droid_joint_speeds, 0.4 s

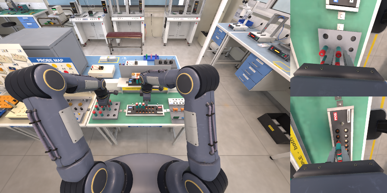R joints -32 50 -11 82 -12 57 -59, 505 -10 95, -1 0 -100, -100 0 1, 17. L joints -3 36 -13 97 -17 47 94, 487 269 62, 0 0 -100, -100 0 0, 30. Torso joints 536. Base. Head 0 50. Camera 51 1 696, 64 0 -77, 0 -100 0

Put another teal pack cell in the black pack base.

[0.03, 0.07, 0.00, 0.03, -0.01, -0.10, 0.01, 1.00, 0.00, 0.00, 0.00, 0.00, 0.00, 0.00, 0.00, 0.73, 0.000, 0.000, 0.000, 0.000, 0.00, 0.00]
